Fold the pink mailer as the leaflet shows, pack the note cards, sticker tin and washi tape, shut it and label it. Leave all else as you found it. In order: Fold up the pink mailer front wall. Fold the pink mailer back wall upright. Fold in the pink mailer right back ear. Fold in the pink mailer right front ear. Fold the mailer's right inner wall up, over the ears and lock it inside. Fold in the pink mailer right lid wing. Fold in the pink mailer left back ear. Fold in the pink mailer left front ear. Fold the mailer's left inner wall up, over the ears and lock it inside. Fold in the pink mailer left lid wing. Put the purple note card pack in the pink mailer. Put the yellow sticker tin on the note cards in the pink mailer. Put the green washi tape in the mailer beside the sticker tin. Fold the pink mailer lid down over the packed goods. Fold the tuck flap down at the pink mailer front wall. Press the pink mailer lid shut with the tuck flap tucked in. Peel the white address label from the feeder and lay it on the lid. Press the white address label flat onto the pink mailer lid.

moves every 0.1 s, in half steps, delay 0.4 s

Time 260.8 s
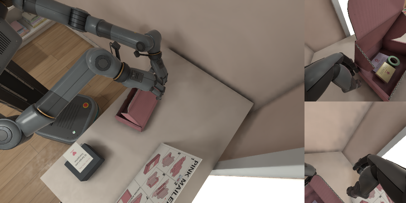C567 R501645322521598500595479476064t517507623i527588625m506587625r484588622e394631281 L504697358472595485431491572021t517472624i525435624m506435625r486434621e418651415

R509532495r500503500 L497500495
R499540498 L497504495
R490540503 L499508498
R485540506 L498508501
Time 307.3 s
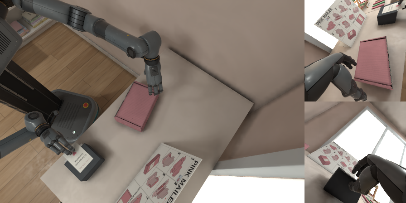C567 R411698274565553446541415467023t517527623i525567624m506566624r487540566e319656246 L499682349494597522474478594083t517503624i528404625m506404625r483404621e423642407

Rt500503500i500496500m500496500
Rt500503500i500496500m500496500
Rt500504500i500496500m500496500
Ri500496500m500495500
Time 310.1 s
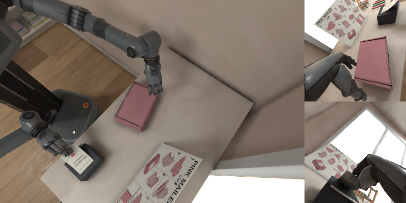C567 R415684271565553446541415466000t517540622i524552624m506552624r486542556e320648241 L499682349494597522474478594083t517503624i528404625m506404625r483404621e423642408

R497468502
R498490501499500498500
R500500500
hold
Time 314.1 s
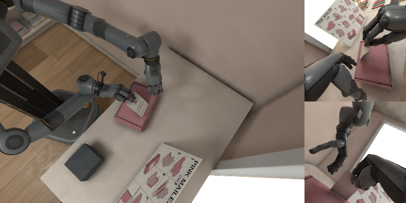C567 R478680328578553467549415480000t517540622i524552624m506552624r486542556e372664279 L498682349494597521474478594083t517503624i528404625m506404625r483404621e422642407

R485522506 L484512465
R489522504 L486512469
R490522503 L487514470
R491520505 L487514473
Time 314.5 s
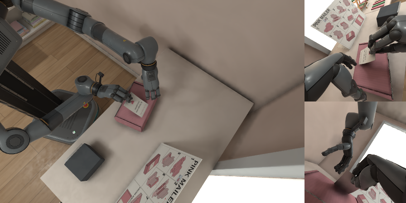C567 R474685329578553467549415480000t517540622i524552624m506552624r486542556e370666280 L495684342494597522474478594083t517503624i528404625m506404625r483404621e421644405

R493518504 L488512475
R495512503 L493508483
hold
hold
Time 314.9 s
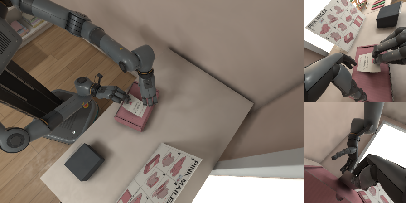C567 R472690330578553467549415480000t517540622i524552624m506552624r486542556e369667281 L492687335494597522474478594083t517503624i528404625m506404625r483404621e420645402

Rt502509497i499491496r500501500
R502500499
R505500497
R507498496
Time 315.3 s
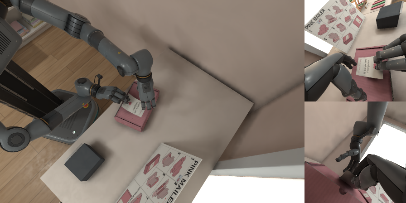C567 R471692331578553467549415480000t517540622i524552624m506552624r486542556e369668281 L491688333494597522474478594083t517503624i528404625m506404625r483404621e420645400

R509498495
R509500495
R505500497
hold
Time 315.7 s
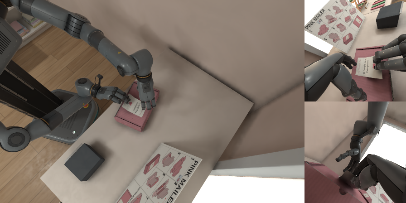C567 R472692330578553467549415480000t517540622i524552624m506552624r486543556e369667282 L491688333494597522474478594083t517503624i528404625m506404625r483404621e420645400

hold
L499508494
L498518489
L497522488
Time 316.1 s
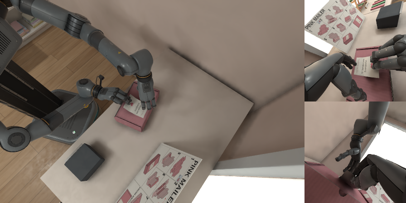C567 R473692329578553467549415480000t517540622i524552624m506552624r486543556e369667282 L491688333494597522474478594083t517503624i528404625m506404625r483404621e420645400

L497522488
L499512491500498500500
hold
Lm500499500
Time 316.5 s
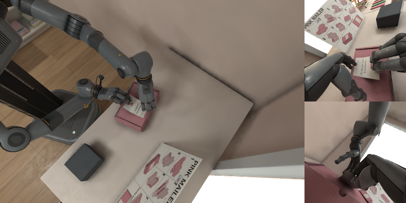C567 R473692329578553467549415480000t517540622i524552624m506552624r486543556e369667281 L491691332494597522474478594083t517503624i528404625m506404625r483404621e420645399

hold
hold
hold
L500502500
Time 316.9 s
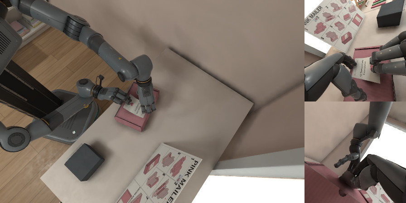C567 R473692329578553467549415480000t517540623i524552624m506552624r486543556e369667281 L491693330494597522473478594083t517503624i528404625m506404625r483404621e419645397

Lm500499499
Lm500498499
hold
Lm500499500
hold
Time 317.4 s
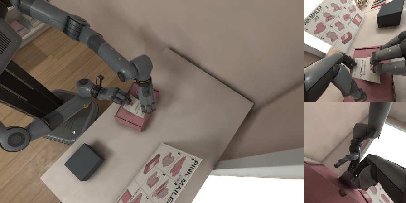C567 R473691329578553467549415480000t517540623i524552624m506552624r486543556e369667281 L491693330494597521473478594083t517503624i528404625m506404625r483404621e419645397

L500502500
L500504500m500500501
L500506500
hold
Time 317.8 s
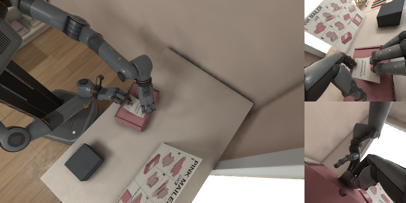C567 R473692329578553467549415480000t517540623i524552624m506552624r486543556e369667281 L491693330494597521473478594083t517503624i528404625m506403624r483404621e419645397

L501508502
Lm500498501
L499510503
hold
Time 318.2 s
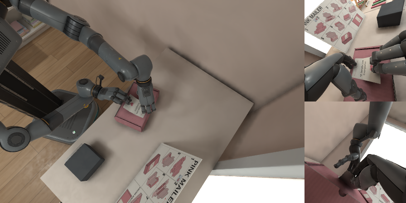C567 R473691329578553467549415480000t517540623i524552624m506552624r486543556e369667282 L491693330494598521473478594083t517503624i528404625m506404624r483404621e419646397

Lm500497500
hold
Lm500496500
hold
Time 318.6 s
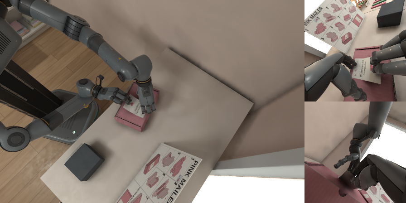C567 R473691329578553467549415480000t517540623i524552624m506552624r486543556e369667282 L491693330495598520473479594082t517503624i528404625m506405625r483404621e419646398

hold
R502496499t501505498i500495498m500497498
R503492498t500501500i500499500m500499500 Lm500496501
R505490497t500499500i500501500m500501500
R505490497t500499500i500502500m500502500 Lm500495501
Rt500498500i500503500m500503500
Rt500498500i500503500m500504500
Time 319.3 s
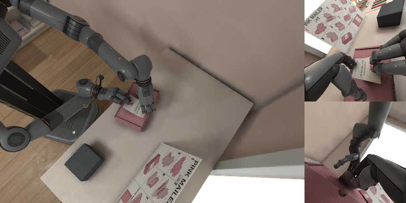C567 R473691329578553467549415480000t517539623i524552624m506552624r486543556e369667281 L491693330495598520473479594083t517503624i528404625m506404624r483404621e419646398

R500500500t500493500i501508500m500508500r500498504
Rt499491500r500497506
Rt499492500m500505501r500498507
Rt499494500i500503501r500499506 Lm500494500
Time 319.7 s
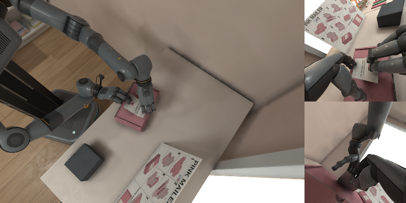C567 R474689329578553467549415480001t517537623i524555624m506555624r486543556e370666281 L491693330495598520473479594083t517503624i528404625m506404625r483404621e419646398

Rr500500504
R500502500i500501500
R489502504t499500500r500500501
R477502509t499501500r500500501
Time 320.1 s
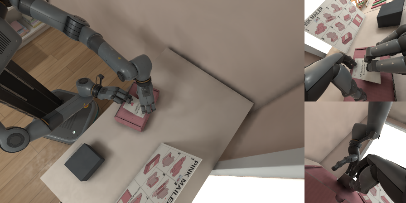C567 R474689329578553467549415480018t517527623i525562624m506562624r487540563e370666281 L491693330495598520473479594083t517503624i528404625m506404625r483404621e419646398

R472502512t500502500
R473502513t500503500e495506499 L501508502m500494500
R473504513e495504499
R475502512t500502500 L500510500
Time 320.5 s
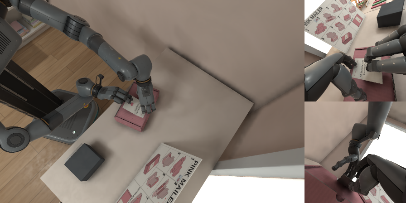C567 R472689330578553467549415480021t516525623i525563624m506562625r487540566e368667281 L491693330495598520473479594083t517503624i528404625m506404625r483404621e419646398

R485502506 L500510500
Rt501501500
R502502499
hold
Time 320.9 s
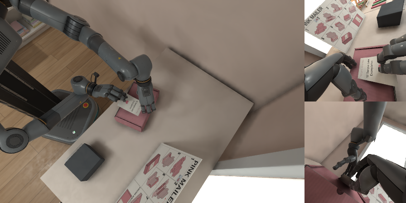C567 R466690333578553467549415481018t516528623i525563624m506562625r487540567e367669280 L491693330495598520473479594083t517503624i528404625m506403624r483404621e419646398

Lm500494501
hold
hold
R504504500
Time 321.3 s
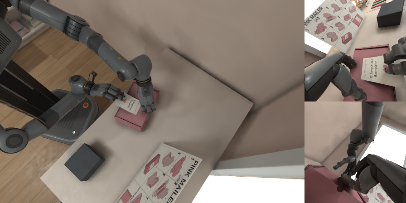C567 R464690333578553467549415480017t517529623i525563624m506562625r487540567e366669280 L491693330495598520473479594083t517503624i528404625m506403624r483404621e419646398

Rt500501501
hold
R502500499 Lm500493500
L501508502
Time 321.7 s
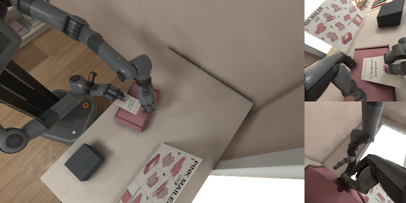C567 R464690333578553467549415480017t517529623i525563624m506562625r487540567e366669280 L491693330495598520473479594083t517503624i528404625m506404625r483404621e419646398

L501498502
R503502498t499500499 L500482500
R509500495t499499499 L499474498503504501500
R517498493 L498480501503508498500m500504500
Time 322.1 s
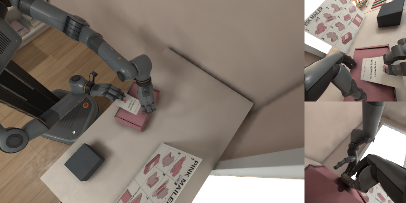C567 R464690333578553467549415480016t517530624i525563624m506562625r487540567e366669280 L491693330495598520473479594083t517503624i528404625m506404625r483404621e419646398

R522498490 L497492502502510496500m500506500
R526500489 L495498503502510496500
R528500488 L495500503502510496500
R523500489 L494500501501510495500
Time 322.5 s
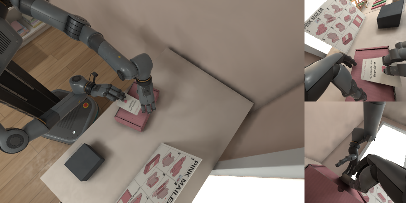C567 R466690333578553467549415480016t516530624i525563624m506562625r487540567e367668280 L491690330495597522475477594086t517503624i528404625m506397625r483404621e420645398

R517500490 L496498500502508496500
R508498498502500499500 L498498501502504499500
Rt501500500
R500500500
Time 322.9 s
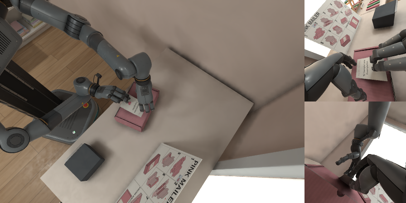C567 R472690330578553467549415480017t516529623i525563624m506562625r487540567e369667281 L490689331500597524482477595083t517503624i528404625m506403625r483404621e420646399

hold
hold
hold
R497500499
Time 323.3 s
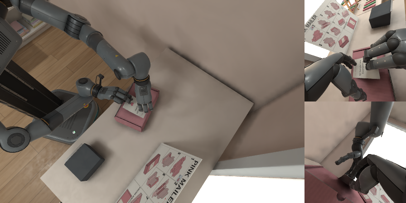C567 R473690329578553468549415480017t517529623i525563624m506562625r487540567e369667281 L490689331502597525484476596083t517503624i528404625m506403625r483404621e420645399

hold
hold
hold
R498498501 L497504499499500498500
R497498502t499500500 L496506500
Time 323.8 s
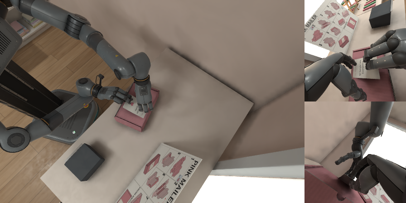C567 R473690329578553467549415480017t517529623i525563624m506562625r487540567e369667281 L490689331502597525484476596083t517503624i528404625m506403625r483404621e420645399

R497500502 L495506503499500498500
R497500502 L497508502498500497500
L497510502
L498510501
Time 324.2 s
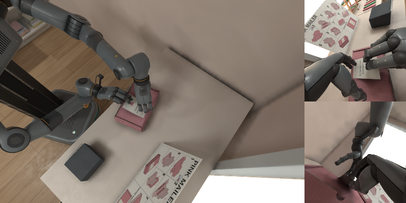C567 R473690329578553467549415480017t517529623i525563624m506562625r487540567e369667281 L489689331502597524484477596083t517503624i528404625m506403625r483404621e419646400

L498512501
L498512501
Rt501500500
L500502500
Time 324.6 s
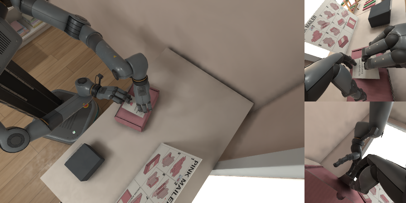C567 R472690330578553467549415480017t516529623i525563624m506562625r487540567e369667281 L489691331504597523483478596083t517503624i528404625m506403625r483404621e418648401

hold
hold
hold
L500502500
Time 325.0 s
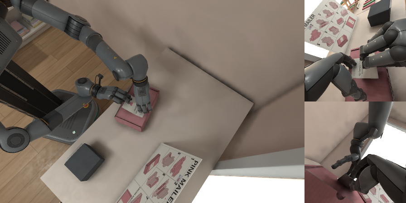C567 R472690330578553467549415480017t517529623i525563624m506562625r487540567e369667281 L488693332504597523483478596083t517503624i528404625m506403625r483404621e418649401

L500504500
Rt500500501 L498508501
hold
L498510501
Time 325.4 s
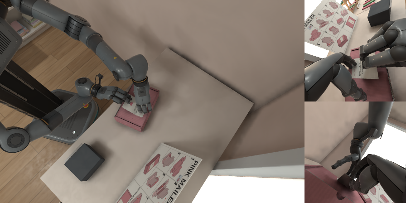C567 R472690330578553467549415480017t517529623i525563624m506562625r487540567e369667281 L488693331504597523484478596083t517503624i528404625m506403625r483404621e418649401

hold
Rt499500499 Li500499500
hold
hold
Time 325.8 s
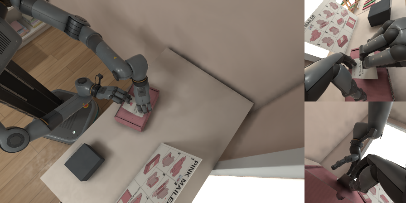C567 R472689330579553467549415480017t517529624i525563624m506562625r487540567e369667281 L488693331504597522483479596083t517503624i528404625m506403625r483404621e418649402

Li500498500
Rt500501500
hold
R500500500 Li500498499
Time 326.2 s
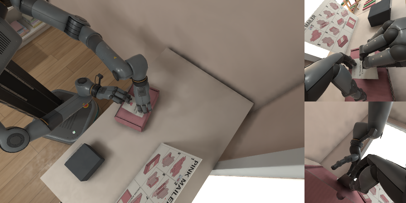C567 R472690330579553467549415480018t516529624i525563624m506562625r487540567e369667281 L488693331504598522483479596083t517503624i528405625m506403625r483404621e418649402

R497502502
R490504506 Li500497499
R483504507
R480502509t501501499 L501510502
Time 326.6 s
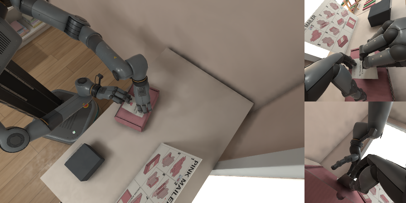C567 R472689330579553467549415480017t516529624i525563624m506562625r487540567e369667281 L488693331504598522483479596083t517503624i528405625m506403625r483404621e418649402

R477502509t501502499e495502496
R476500510
R476500510
R473500509
